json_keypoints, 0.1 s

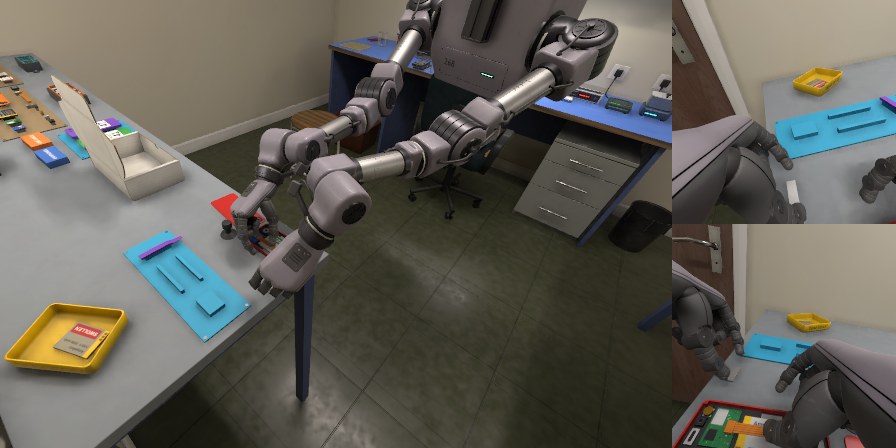R 748 41 26, 7 45 -89, 100 3 9, 19, tips 17 22 124, 23 70 126, 5 43 74, -11 40 66, -27 38 60. L 781 140 37, 9 -41 -91, -93 -36 7, 25, tips 15 -16 124, 22 -68 126, 5 -44 74, -11 -40 66, -27 -38 59. Base. Camera 932 494 521, -49 -56 -67, -80 60 8
{"right": {"points": [739.3, -13.2, 132.6, 728.0, 40.4, 24.0, 767.1, 41.7, 27.7], "thumb": [16.9, 22.5, 124.5], "index": [22.5, 70.2, 125.6], "middle": [5.0, 43.4, 74.2], "ring": [-11.3, 40.1, 66.0], "little": [-27.0, 37.6, 59.5]}, "left": {"points": [770.5, 189.5, 145.7, 760.1, 131.6, 38.6, 802.2, 147.8, 35.4], "thumb": [15.1, -15.6, 124.4], "index": [22.3, -68.0, 125.9], "middle": [5.0, -43.7, 74.2], "ring": [-11.3, -40.0, 66.0], "little": [-27.1, -37.8, 59.4]}, "base": [0.0, 0.0, 0.000]}

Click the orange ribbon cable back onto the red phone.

{"right": {"points": [734.7, -11.9, 121.2, 722.7, 41.3, 12.3, 763.4, 42.7, 16.2], "thumb": [10.0, 20.5, 124.4], "index": [22.6, 70.1, 125.6], "middle": [5.0, 43.4, 74.4], "ring": [-11.3, 40.1, 66.1], "little": [-27.3, 37.5, 59.6]}, "left": {"points": [767.9, 189.1, 144.7, 761.9, 133.0, 37.3, 795.0, 145.7, 34.7], "thumb": [15.1, -25.1, 124.3], "index": [22.6, -64.6, 125.8], "middle": [5.0, -43.8, 73.6], "ring": [-11.5, -40.2, 66.1], "little": [-27.4, -37.8, 59.2]}, "base": [0.1, 0.0, 0.000]}
